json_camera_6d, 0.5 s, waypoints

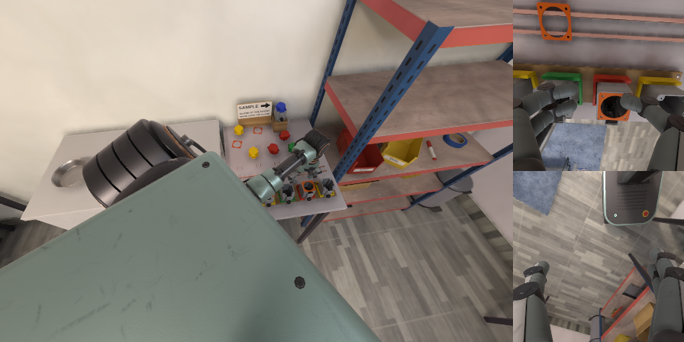R 262 533 485, 1 54 84, -63 -66 42, 126, tips 0 -75 146, 12 74 147, -12 74 147. L 196 35 816, 0 54 84, 99 -13 9, 51, tips 0 35 131, 12 -33 132, -12 -34 132. Base. Head 51 57. Camera 795, 0 -54 -84
{"right": {"position": [0.262, 0.533, 0.485], "rotation": [-0.780, 0.530, -0.333, -0.626, -0.655, 0.423], "gripper": 0.126, "thumb": [0.000, -0.075, 0.146], "index": [0.012, 0.074, 0.147], "middle": [-0.012, 0.074, 0.147]}, "left": {"position": [0.196, 0.035, 0.816], "rotation": [-0.154, -0.831, 0.535, 0.988, -0.128, 0.086], "gripper": 0.051, "thumb": [0.000, 0.035, 0.131], "index": [0.012, -0.033, 0.132], "middle": [-0.012, -0.034, 0.132]}, "base": [0.000, 0.000, 0.000], "head": [0.894, 1.000]}

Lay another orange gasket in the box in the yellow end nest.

{"right": {"position": [0.260, 0.532, 0.485], "rotation": [-0.780, 0.531, -0.333, -0.626, -0.654, 0.425], "gripper": 0.126, "thumb": [0.000, -0.075, 0.146], "index": [0.012, 0.074, 0.147], "middle": [-0.012, 0.074, 0.147]}, "left": {"position": [0.108, 0.001, 0.898], "rotation": [-0.153, -0.834, 0.531, 0.988, -0.118, 0.099], "gripper": 0.051, "thumb": [0.000, 0.035, 0.131], "index": [0.012, -0.033, 0.133], "middle": [-0.012, -0.034, 0.132]}, "base": [0.000, 0.000, 0.000], "head": [0.892, 1.000]}
